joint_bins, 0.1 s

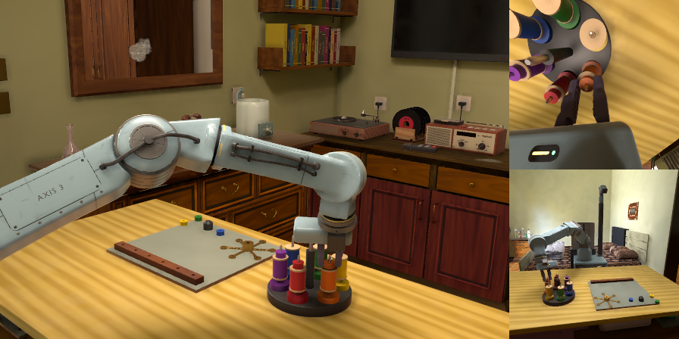R joints 13 63 -36 50 29 84 75, 734 -261 104, 28 18 -94, 56 -83 1, 20. Torso joints 528. Base. Camera -86 -806 527, 71 66 -25, 68 -73 1

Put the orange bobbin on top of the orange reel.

128 128 128 128 128 128 128 53 128 128 128 128
